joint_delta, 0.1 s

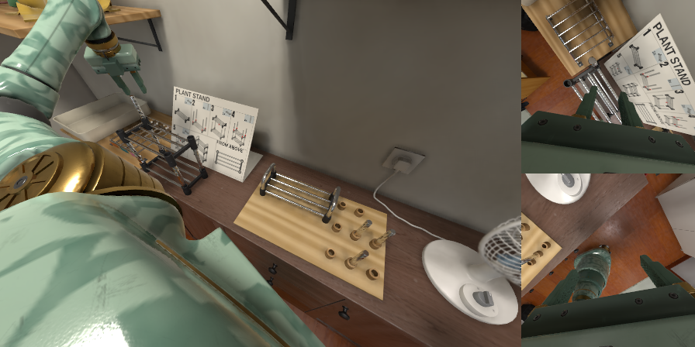R joints 46 70 -25 132 148 -147 122, 341 -334 1051, 0 0 -100, -18 -98 0, 110. L joints 114 109 -78 82 118 -129 75, 228 751 1141, 14 25 -96, 87 -49 0, 39. Torso joints 348. Base. Head 46 49. Camera 116 56 1382, 46 47 -75, 72 -70 0

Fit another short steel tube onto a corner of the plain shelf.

R505501498501504500502500 L468517513619568481592500 T499
